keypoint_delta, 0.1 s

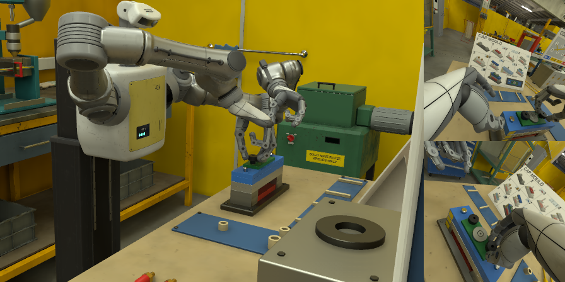R 118 353 1279, 0 100 0, 100 0 -2, 20, tips 15 31 134, 26 66 136, 7 66 135, -11 43 71. L 215 304 1465, -35 58 -74, -91 0 42, 30, tips 13 -18 134, 16 -83 135, 7 -47 80, -11 -43 71. Base. Camera 484, 1 24 97, 100 -3 0

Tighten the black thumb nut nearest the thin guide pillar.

R500501500516500501482500498t502520493i499491497m499492496r500500498 L499500500497499502505499498t500501500m500499500r500500500 B500500500
